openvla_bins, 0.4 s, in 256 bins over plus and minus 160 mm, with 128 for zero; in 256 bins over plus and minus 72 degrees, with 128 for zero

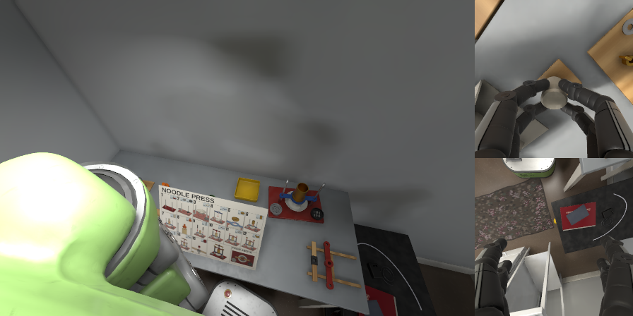R 577 532 349, 0 64 77, 46 -68 57, 126, tips 18 -74 147, 18 74 147, -18 74 147, -18 -74 147. L -410 246 843, -1 64 77, -52 -66 54, 11, tips 19 13 146, 18 -14 146, -18 -16 146, -18 17 146. Base. Head 28 50. Camera 872, 0 -64 -77

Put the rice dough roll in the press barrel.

128 128 128 128 128 128 255 128 128 128 128 128 128 128 128 128 128 128 128 128 127 126 128 128 128 0 128 127 127 128 130 127 128 130 128 128 126 127 128 128 128 128 128
